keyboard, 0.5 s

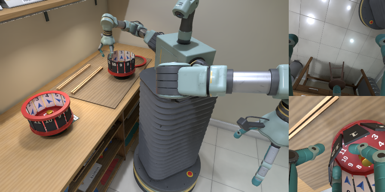R -242 581 1232, -7 100 0, 99 7 9, 50, tips 0 -33 146, 28 16 146, -28 16 146. L 328 419 295, 0 100 0, -43 0 90, 142, tips 0 82 147, 71 -41 147, -71 -41 147. Base. Camera 759, 2 61 79, 100 -3 0

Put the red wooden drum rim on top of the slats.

R> d33 r35 w54 q8 l1
